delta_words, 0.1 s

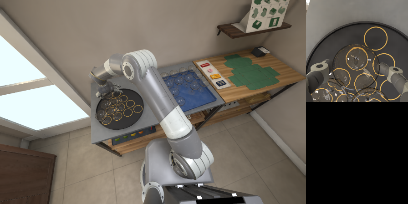R -368 735 560, -14 97 22, 84 0 54, 84, tips 0 -57 176, 30 106 171, 0 51 178, -30 100 173. Camera 858, 0 84 55, 100 0 0

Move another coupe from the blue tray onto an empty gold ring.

R right 1 down 9 near 3 tipaway 0 close 15t500505500i500500500m500493500r500500500
